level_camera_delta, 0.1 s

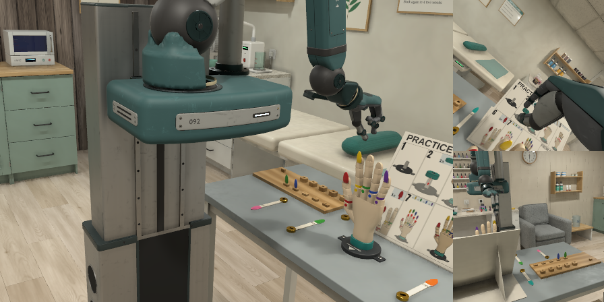R 373 289 1094, 32 92 22, 78 -39 48, 7, tips 15 31 124, 16 63 125, 6 44 74. Base. Camera 587, 1 31 95, 100 -5 0

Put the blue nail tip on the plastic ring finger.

R507498507504498491501t500499500i500500500m500500499
